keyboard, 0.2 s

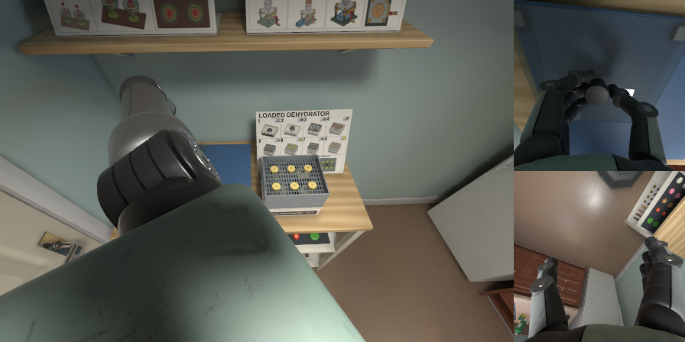R 515 319 -74, 0 100 0, -53 0 85, 126, tips 0 -75 145, 23 74 147, 0 74 147, -23 74 147. L -383 739 680, 0 100 0, 100 0 2, 24, tips 0 20 144, 23 -15 145, 0 -22 147, -23 -16 145. Base. Head 58 52. Camera 779, 0 79 61, 100 0 0

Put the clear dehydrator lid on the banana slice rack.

L> x14 thumb 0 -1 0 middle 0 1 0 ring 0 1 0
